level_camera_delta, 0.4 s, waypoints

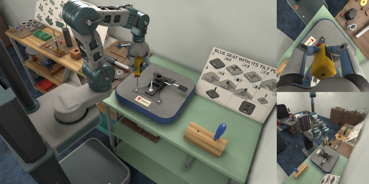R 14 677 842, 0 100 -1, 57 0 82, 35, tips 0 -26 157, 27 0 157, 0 27 157, -27 0 156. Base. Camera 921, 2 72 69, 100 -2 0

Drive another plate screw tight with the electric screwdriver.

R592494610500500500485t500528486i457501470m500454467r543501470 B500500500
